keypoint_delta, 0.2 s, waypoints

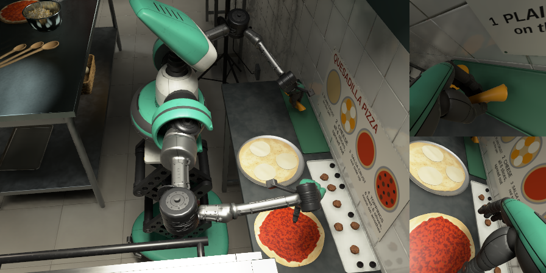R 293 986 628, 2 100 2, 43 -2 90, 96, tips 15 -12 123, 21 106 124, 4 106 125, -13 107 122, -28 104 102. L 394 1098 1215, 3 100 2, -61 3 -80, 4, tips 15 -37 125, 21 -56 126, 4 -56 126, -10 -40 63, -21 -39 57. Base. Camera 1162, 0 73 68, 100 1 0

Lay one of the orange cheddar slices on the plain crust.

R500500500t500500500i500500500m500500500r500500500l500500500 L477502453502500503497500496t500499500i500500500m500500500r500500500l500500500 B500500500
